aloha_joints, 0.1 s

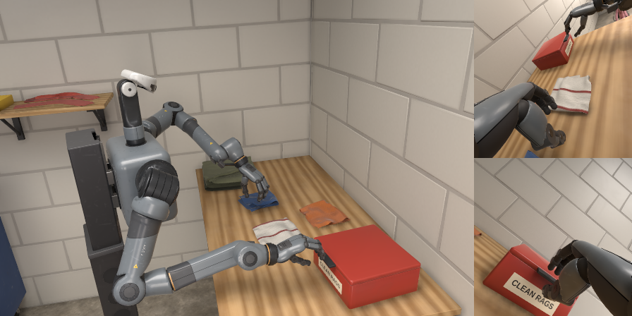R joints -33 12 7 130 -5 -18 21, 462 -409 115, 69 -16 -71, 69 -16 71, 29, tips 17 24 123, 26 70 125, 6 70 125, -15 70 121. L joints 81 69 -94 129 62 -35 34, 487 31 125, -1 0 -100, -54 84 0, 44, tips 17 -17 124, 26 -77 124, 6 -77 125, -15 -77 121. Torso joints 638. Base. Camera -120 -1192 844, 38 85 -37, 90 -43 -6
[1.422, 1.198, -1.644, 2.255, 1.075, -0.604, 0.600, 0.46, 0.017, -0.017, 0.124, 0.026, -0.077, 0.124, 0.006, -0.077, 0.125, -0.015, -0.077, 0.121, -0.584, 0.203, 0.119, 2.276, -0.079, -0.313, 0.363, 0.31, 0.017, 0.024, 0.123, 0.026, 0.070, 0.125, 0.006, 0.070, 0.125, -0.015, 0.070, 0.121, 0.638, 0.000, 0.000, 0.000]

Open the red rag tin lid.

[1.422, 1.198, -1.644, 2.255, 1.074, -0.605, 0.600, 0.46, 0.017, -0.017, 0.124, 0.026, -0.077, 0.124, 0.006, -0.078, 0.125, -0.015, -0.078, 0.121, -0.560, 0.191, 0.130, 2.208, -0.073, -0.212, 0.346, 0.31, 0.017, 0.024, 0.124, 0.025, 0.070, 0.125, 0.006, 0.070, 0.125, -0.015, 0.070, 0.121, 0.638, 0.000, 0.000, 0.000]
